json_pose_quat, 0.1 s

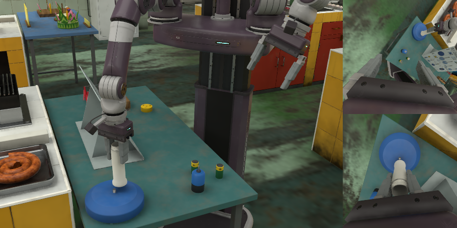R 542 -117 165, -2 0 -100, -8 -100 0, 37. L 402 274 440, 22 -35 -91, -25 -92 29, 94. Base. Camera 1381 435 766, -83 -37 -42, -41 91 1
{"right": {"position": [0.542, -0.117, 0.165], "rotation": [0.001, -0.999, 0.041, 0.011], "gripper": 0.037}, "left": {"position": [0.402, 0.274, 0.440], "rotation": [0.164, 0.971, -0.108, 0.133], "gripper": 0.094}, "base": [0.000, 0.000, 0.000]}

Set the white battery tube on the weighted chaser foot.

{"right": {"position": [0.557, -0.121, 0.164], "rotation": [-0.001, -0.999, 0.034, 0.008], "gripper": 0.027}, "left": {"position": [0.401, 0.275, 0.440]}}
